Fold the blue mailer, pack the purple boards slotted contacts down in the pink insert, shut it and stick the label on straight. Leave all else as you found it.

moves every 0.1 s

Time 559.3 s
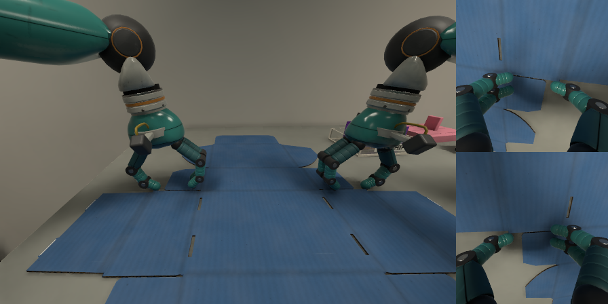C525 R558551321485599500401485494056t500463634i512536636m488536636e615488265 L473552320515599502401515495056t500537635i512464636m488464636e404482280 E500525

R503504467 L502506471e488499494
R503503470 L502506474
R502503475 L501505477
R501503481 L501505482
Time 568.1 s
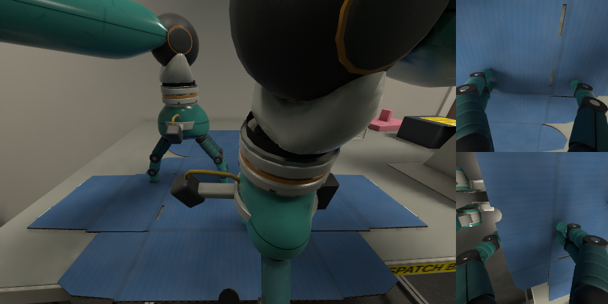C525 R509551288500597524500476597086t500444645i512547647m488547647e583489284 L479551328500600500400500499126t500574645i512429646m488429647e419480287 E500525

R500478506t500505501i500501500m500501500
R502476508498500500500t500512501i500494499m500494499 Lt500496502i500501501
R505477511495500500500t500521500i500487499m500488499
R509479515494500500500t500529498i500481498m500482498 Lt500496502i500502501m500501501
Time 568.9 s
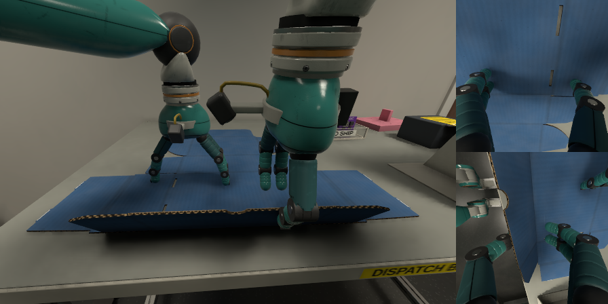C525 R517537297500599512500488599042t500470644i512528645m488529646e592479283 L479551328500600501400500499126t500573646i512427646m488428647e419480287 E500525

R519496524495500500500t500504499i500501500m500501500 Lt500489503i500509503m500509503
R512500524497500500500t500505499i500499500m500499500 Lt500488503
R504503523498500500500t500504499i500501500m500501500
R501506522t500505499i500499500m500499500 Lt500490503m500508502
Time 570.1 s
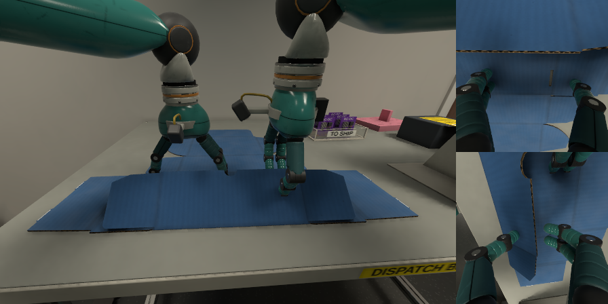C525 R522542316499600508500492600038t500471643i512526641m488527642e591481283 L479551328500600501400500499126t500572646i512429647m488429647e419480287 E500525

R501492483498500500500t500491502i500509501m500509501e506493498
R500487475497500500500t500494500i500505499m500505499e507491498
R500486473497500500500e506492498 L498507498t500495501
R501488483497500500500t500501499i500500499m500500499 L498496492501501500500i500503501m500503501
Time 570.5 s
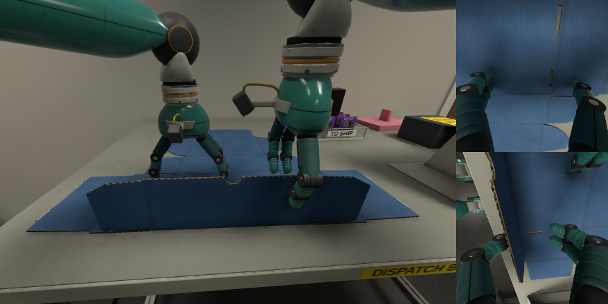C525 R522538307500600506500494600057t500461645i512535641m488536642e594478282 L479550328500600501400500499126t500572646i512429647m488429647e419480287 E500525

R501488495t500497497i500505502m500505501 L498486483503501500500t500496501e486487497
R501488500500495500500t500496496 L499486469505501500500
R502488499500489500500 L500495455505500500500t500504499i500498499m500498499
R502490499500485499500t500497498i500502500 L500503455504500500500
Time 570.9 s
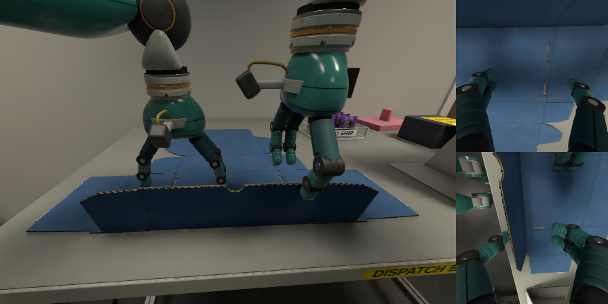C525 R523532304500600504492496600065t500458641i512540643m488540643e595475281 L479546315500600508400500500121t500569646i512431647m488431647e411476284 E500525

R502491499500482499500t500499500 L499503465503500500500t500503499
R502492498499482499500t500501501 L499508479
R503492496499482499500 L500513490
R503494493500482499500 L501516495
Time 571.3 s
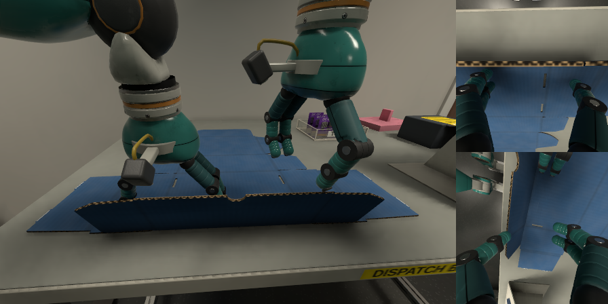C525 R524528303500600504468496595066t500457641i512541642m488540643e596472281 L479548304500599511400500500125t500572645i512429646m488430647e408478283 E500525

R503496491500481499500 L500515498
R503498490500481499500 L499512499
R503500490500482499500 Li500501501
R503501491500482499500
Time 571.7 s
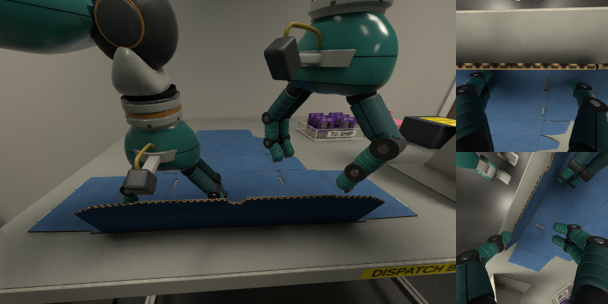C525 R525527298500600505440496580065t500458641i512541642m488540643e598472280 L479550304501599511400501500126t500573645i512429646m488430647e408479283 E500525

R503501491500482499500
R502501491500482499500 Lt500498501
R502501490500482499500
R502501490500482499500
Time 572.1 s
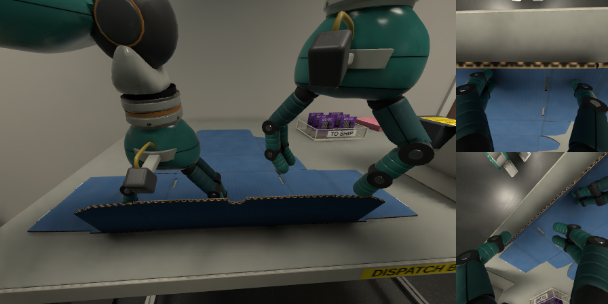C525 R526527294500600506422497562065t500458641i512541642m488540643e600472279 L479550304501599511400501500126t500573645i512429646m488430647e408479283 E500525

R502501491500482499500 Lt500497502
R502501491500482499500
R503501490500481499500
R503501490500481499500 Li500501501
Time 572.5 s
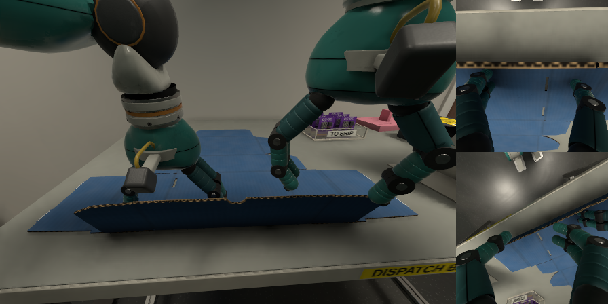C525 R527528289500600507406498535065t500458641i512541642m488540643e602472278 L479550304501599511400501500126t500573646i512429646m488430647e408479283 E500525

R502502490500482499500e503496499 Lt500497501
R502502491500482499500 Lt500496501
R502501491500482499500
R502500491500482499500
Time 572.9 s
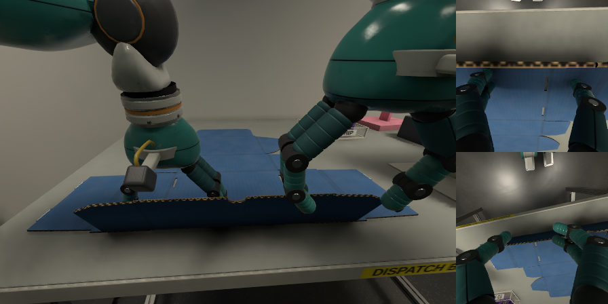C525 R528528285500600507401499510065t500458641i512541642m488540643e603470277 L479550304501599510400501500126t500573645i512429647m488430647e408479283 E500525

R502501491500483499500
R502501495499490499500
hold
R500500501500500500500
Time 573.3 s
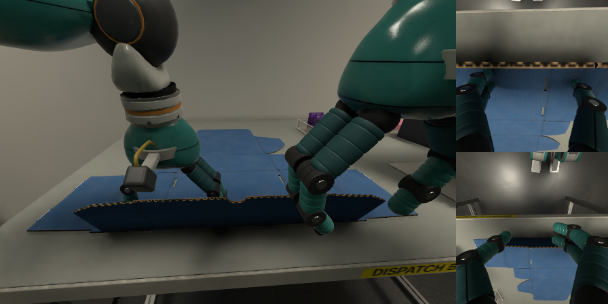C525 R529528282500600507400501490065t500458641i512541642m488540643e604470277 L479550304501599511400501500126t500572645i512429646m488430647e408479283 E500525

Lt500496501i500502501
R501503502500499500500
R507516509500497500500 Lt500495502
R512529515500495500500
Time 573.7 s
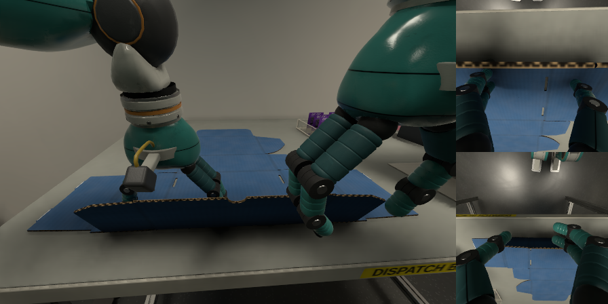C525 R530531283500600507401501488065t500458641i512541642m488540643e605472276 L479550304501599511400501500126t500572645i512429646m488430647e408479283 E500525

R509531517
R503524518500498500500t500499501i500501501m500501501
R500511518500498500500 Li500503501
R499498517500497500500t500498503i500502503m500502503
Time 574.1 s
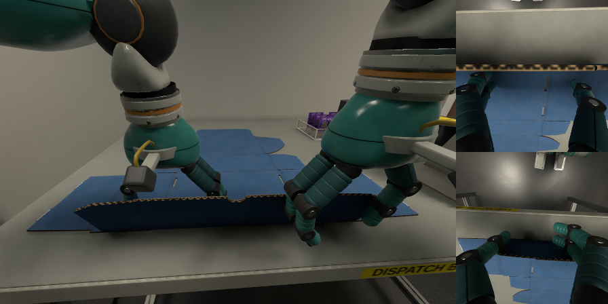C525 R532541290500600507401501484067t500457642i512542643m488541643e606477275 L479550304501599511400501500126t500572645i512429646m488430647e408479283 E500525

R499493515500493500500t500499502
R500494513500489499500t500498503i500502503m500503503
R500496510500488499500t500498502 Lt500494502
R499498507500488499500m500501501 Li500503502
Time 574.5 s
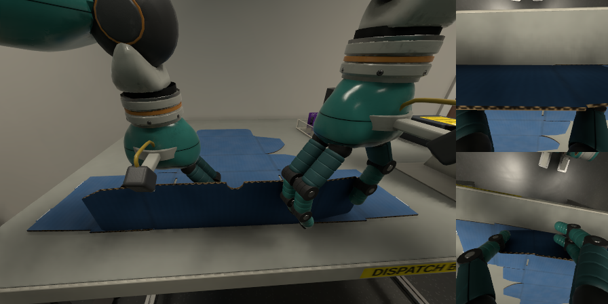C525 R532538296500600507405502470073t500455645i512544646m488545647e605475276 L479550304501599511400501500126t500572645i512429646m488430647e408479283 E500525

R499499506500488499500t500499501
R499499506500489499500
R498499506500489499500 Li500504502
R497500505500488499500t500501500
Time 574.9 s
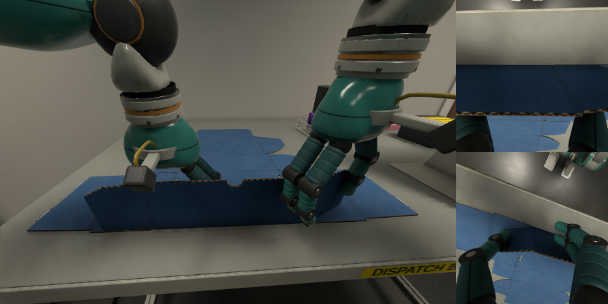C525 R532538298500600507410503456074t500453646i512544647m488545647e605475276 L479550304501599511400501500126t500572645i512429647m488430647e408479283 E500525

R497500505500488500500
R497500505500488500500t500503498i500498498m500498498 Li500504501
R497500505500488499500t500504499i500496500m500496500 Lt500494502
R496501505500488499500t500511499i500491499m500491500
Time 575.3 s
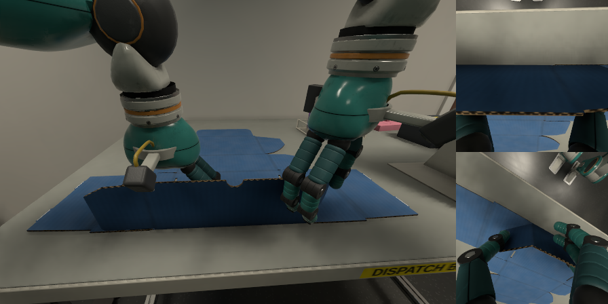C525 R531538299499600507420504440071t500455645i512543646m488543646e603474277 L479550304501599511400501500126t500572645i512429647m488430647e408479283 E500525

R496501505500488499500t500501498i500500499m500500499 Lt500493502
R496501504500489499500t500501496i500499495m500499495
R496502503500489499500t500499500i500502500m500502500 Li500505502
R496502504500489499500t500509499i500495499m500495499
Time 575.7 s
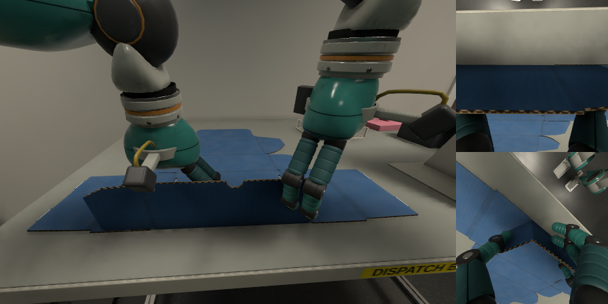C525 R529538301499600507433505426064t500458643i512539643m488540644e602474278 L479550304501599511400501500126t500572645i512428646m488430647e408479283 E500525

R496502504500489499500t500516496i500489498m500489498
R496502503499489499500t500514496i500490497
R496502502499490499500t500516495i500489497m500488497
R496502502500491500500t500515496i500490498m500486497 Li500506502
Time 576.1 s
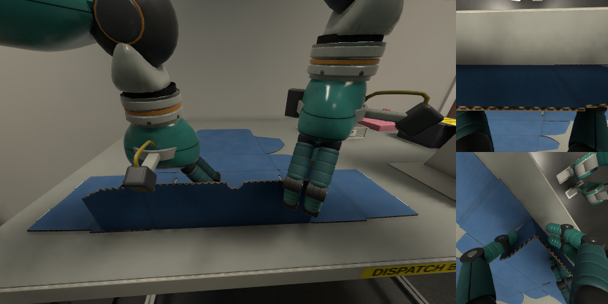C525 R527539302500600507446505416042t500472640i512529641m488532642e600475279 L479550304501599511400501500126t500572645i512428646m488430647e408479283 E500525

R496502502500491500500t500511495i500492497m500487496e496497502 Lt500493502
R496503502500490499500t500506497
R496503502500490499500t500502498
R495504502500490500500
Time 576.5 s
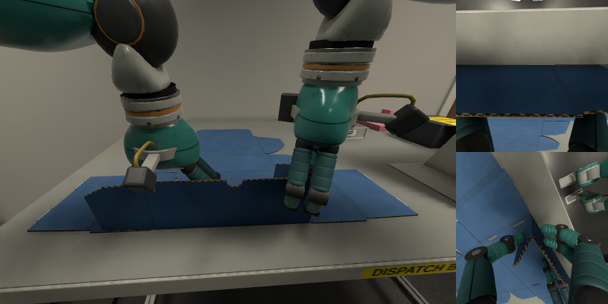C525 R526540302500600507460506409025t500481637i512521638m488525640e598474280 L479550304501599511400501500126t500572645i512429646m488430647e408479283 E500525

R495504502500491500500t500500498i500498491m500493490 Lt500492502
R495504502500490499500t500502492i500497488m500493487 Li500507503
R494503501500487499500t500503488 Lt500492503
R494501500500484499500t500501491i500501497m500497495
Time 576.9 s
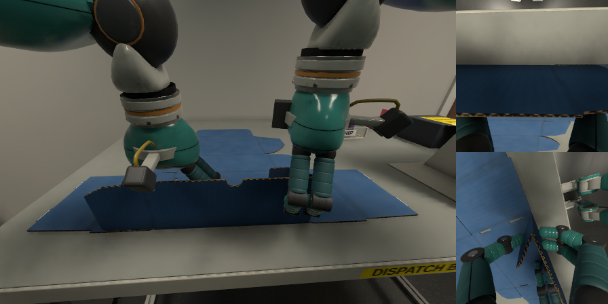C525 R524541302500600507476506403020t500482630i512518627m488521630e596475281 L479550304501599510400501500126t500572645i512429646m488430647e408479283 E500525

R494500500500483499500
R495500499500483499500t500502499i500498500m500496498
R496501498500482499500t500511499i500488498m500487497
R496501497500481499500t500507502i500490498m500490499
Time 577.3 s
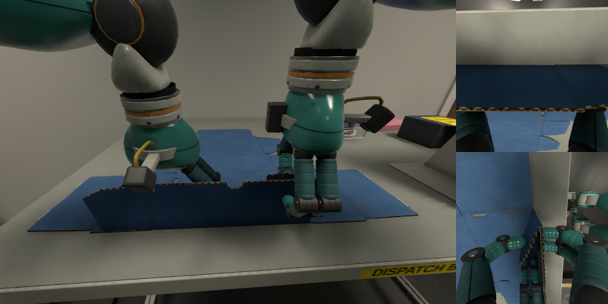C525 R522541301500600507503507400015t500484625i512516627m488517628e595475282 L479550304501599511400501500126t500572645i512429647m488430647e408479283 E500525

R497501496500482499500t500503503m500495501
R497501497500483499500t500499504i500495498m500501503 Lt500491502
R498501497499486499500t500499502m500500501 Li500508502
R498501497499489499500i500496499
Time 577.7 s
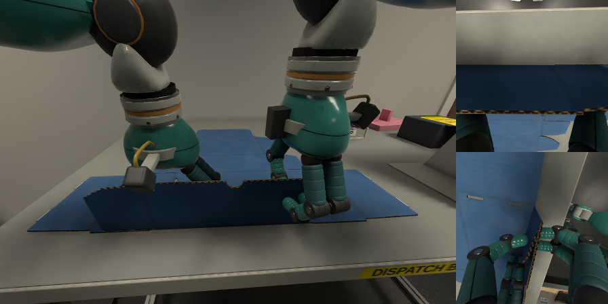C525 R521541299500600507528507404010t500486630i512513627m488512630e594474282 L479550304501599511400501500126t500572645i512429646m488430647e408479283 E500525

R498502499500493500500i500497500 Lt500491503
Ri500498500 Li500508503
R499501500i500498501m500501501
Rt500501499i500499501
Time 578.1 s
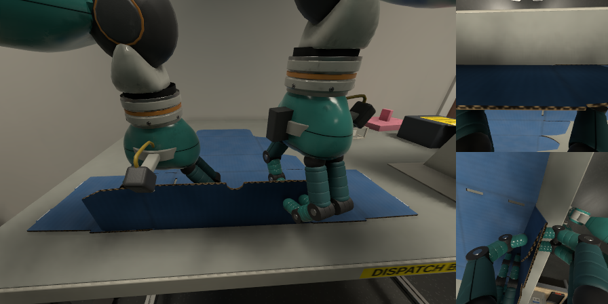C525 R521541299499600508534507406011t500485630i512513629m488512629e594474282 L479550304501599511400501500126t500572645i512429646m488430647e408479283 E500525

Li500509503
Rm500501500
Ri500499500
R500501501499501500500m500501500
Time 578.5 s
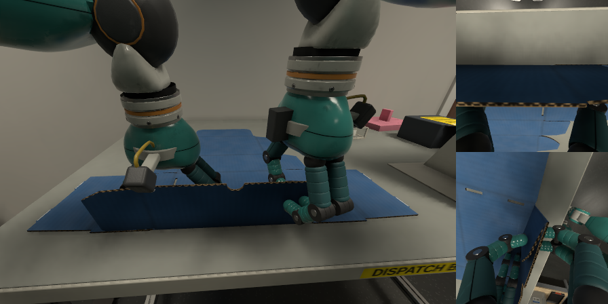C525 R521541298499600507534507406011t500485630i512514630m488513630e594474282 L479550304501599511400501500126t500572645i512429646m488430647e408479283 E500525

R500500502499505500500t500501500m500500501 Lt500490503
R501498503500510500500t500499500i500501500m500501500
R501496503500512501500t500497500i500502500m500502500 Li500510503
R502495503500512501500t500499500i500500499m500500499
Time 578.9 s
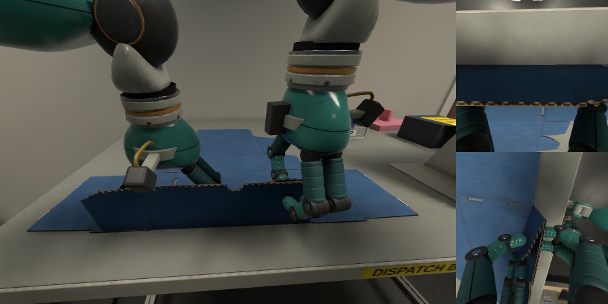C525 R521540299499600507522507403014t500484630i512516630m488514630e595474282 L479550304501599511400501500126t500572645i512429646m488430647e408479283 E500525

R502494502500511500500t500499500i500501499m500501500 Lt500490504i500510504
R502491501500511500500t500494500i500505499m500507500
R502489502500511501500t500489500i500511500m500512500
R502488501500511501500t500494499i500505500m500507500 Lt500490503i500510503
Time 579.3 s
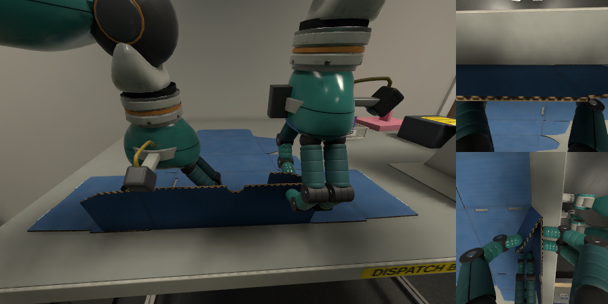C525 R522536299499600507503507400030t500475630i512523630m488523631e595472282 L479550304501599511400501500126t500572646i512429647m488430647e408479283 E500525

R504480499500513501500t500489499i500509500m500512499e504486498
R505473497500514501500t500494500i500502500m500507499
R506478503499509501500t500490501i500509503m500512502
R507486512499505500500t500494504i500509505m500508505 Lt500490502
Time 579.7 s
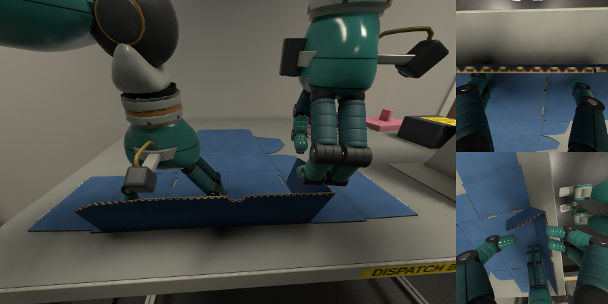C525 R524526300499600507486507401048t500466630i512530632m488533631e598466281 L479550304501599511400501500126t500572646i512429647m488430647e408479283 E500525

R509491519499507500500i500508505m500505505 Li500511503
R510493523498512502500m500501503
R511498525497515502500
R512502525497517502500t500501500
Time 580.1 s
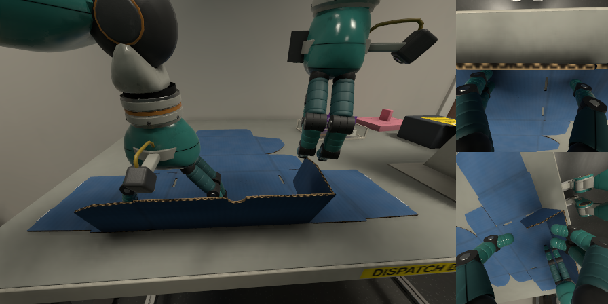C525 R529524309498600504468503405055t500464634i512536636m488536635e599465280 L479550304501599511400501500126t500572645i512429647m488430647e408479283 E500525

R511505525498518502500 Lt500490503
R511507526498518503500t500500501
R511507525498518503500t500499501
R511507525497518502500 Li500512503
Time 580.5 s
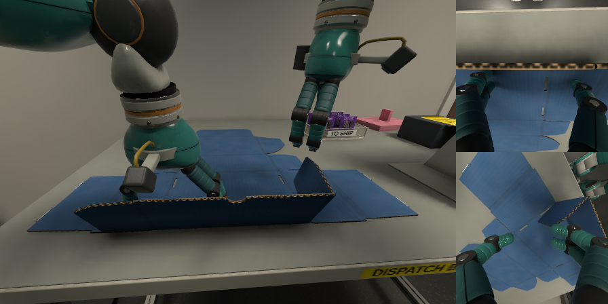C525 R534526320494600501443498418055t500464634i512536636m488536635e600468279 L479550304501599511400501500126t500572645i512429646m488430647e408479283 E500525

R511507525497518502500
R511507526498518503500
R511507525498518503500e497502502
R511507525498518502500
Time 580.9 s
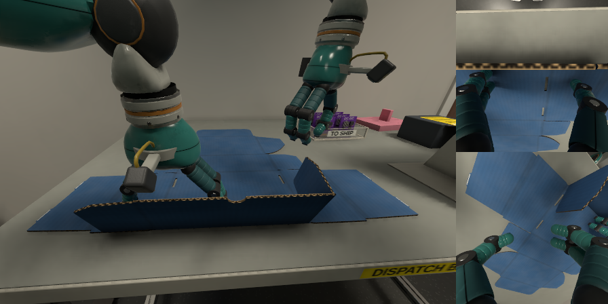C525 R538529331490600499422492437056t500463634i512536636m488536635e598470280 L479550304501599511400501500126t500572645i512429646m488430647e408479283 E500525

R511507525498518502500
R510509525498517502500
R509511524498517502500
R507514523498518502500 Lt500489504
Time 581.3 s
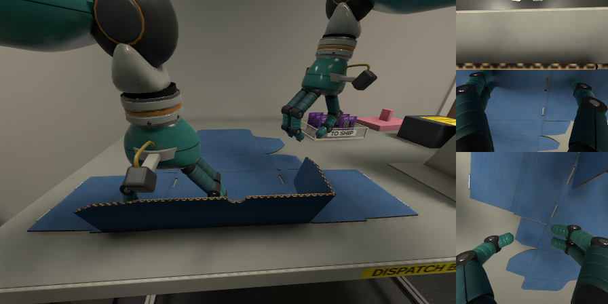C525 R543533342486599498409487461056t500463634i512536636m488536635e595472282 L479550304501599511400501500126t500572645i512429646m488430647e408479283 E500525

R504518521498518503500 Li500513504
R501521517498518503500
R498523514498518502500
R496524512498517502500
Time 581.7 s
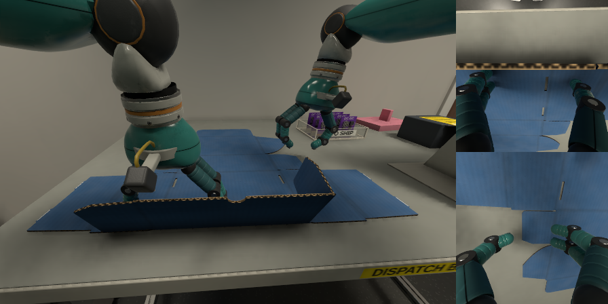C525 R543541348482598498403482485056t500463634i512536636m488536635e589478284 L479550304501599511400501500126t500572646i512429646m488430647e408479283 E500525

R496522509498510501500
R497517507
R499514505501501500500
R500512502 Li500513505
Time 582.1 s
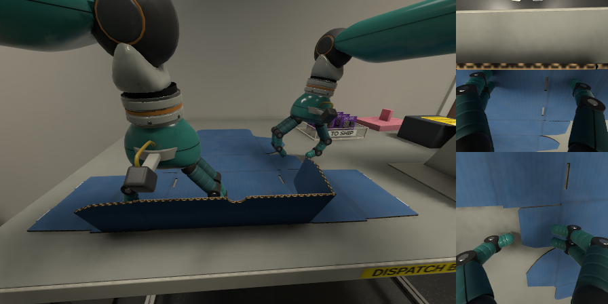C525 R542549351481598499402481495056t500463634i512536636m488536635e585482285 L479550304500599511400500500126t500572646i512429646m488430647e408479283 E500525

R500510501500500500500 Lt500490503
R499507501
R499505501
hold
Li500513503
hold
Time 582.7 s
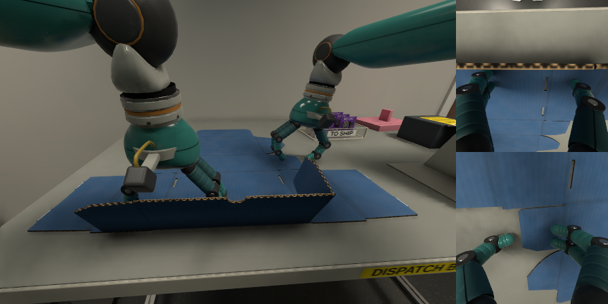C525 R542551351482598499402482495055t500464633i512536636m488536635e584484285 L479550304501599511400501500126t500572646i512429647m488430647e408479283 E500525

Rt500499502
R496502500t500498502 Lt500490502
R492501499e497497501
R489502499t500499502
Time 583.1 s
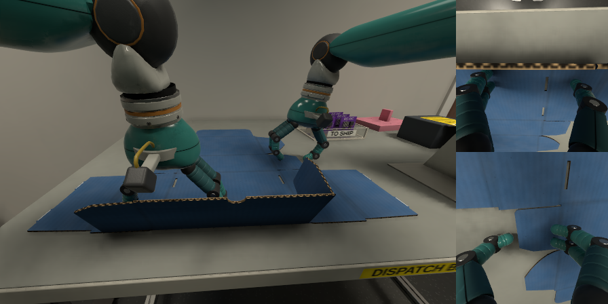C525 R540551351482598499402482495056t500462634i512536636m488536635e584483285 L479550304501599511400501500126t500573645i512429647m488430647e408479283 E500525

R490502500 Lt500490503
R492503500
R493503500
hold
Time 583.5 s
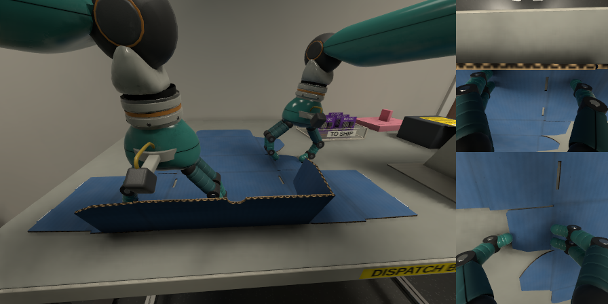C525 R537551351482598499402482495058t500461635i512536636m488536635e582483286 L479550304501599511400501500126t500573645i512429647m488430647e408479283 E500525

Rt500504498i500496495m500495495
R501507500500499502500t500507495i500495495m500494495 Li500513503
R504510500500499503500t500507495i500495496 Lt500489504
R502507501499500504500m500498499
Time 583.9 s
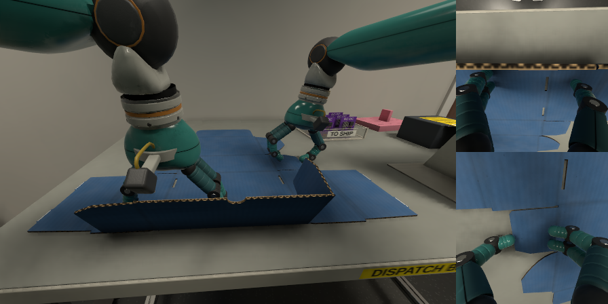C525 R538552351480598500402480494048t500466630i512531631m488531631e583484285 L479550304501599511400501500126t500573645i512429646m488430647e408479283 E500525

R499503501t500501502i500501500
R497500500499500503500t500501504i500499500m500497499
R496498500500499503500t500501504
R496498500500499503500t500504500i500497499m500496500
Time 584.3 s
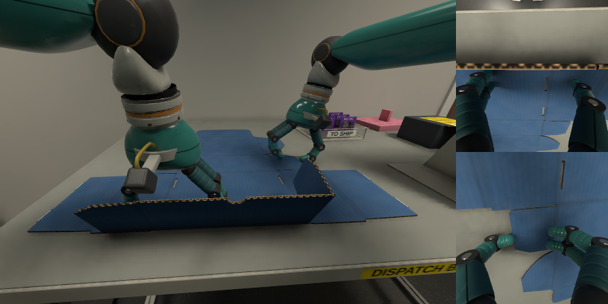C525 R538551351477597499403477495047t500465632i512530631m488529630e584484285 L479550304501599511400501500126t500573646i512429646m488430647e408479283 E500525

R496497500499500503500t500505498i500497499m500497500 Li500513504
R496495500499500503500
R495493500t500505496i500501500m500503500 Lt500488503
R494492500500499502500t500506496
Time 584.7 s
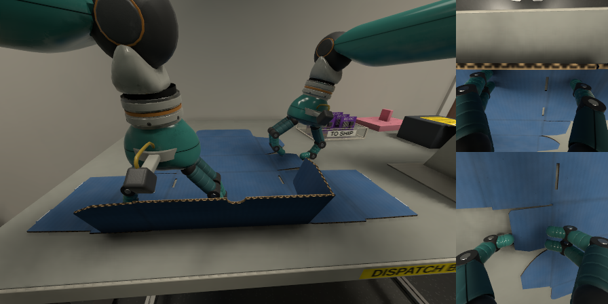C525 R538549351474597499403474495047t500464631i512528630m488527630e585484285 L479550304501599511400501500126t500573645i512429646m488430647e408479283 E500525

R493492500500499502500t500507496
R493492500t500508497
R492492500t500509497
R490491500
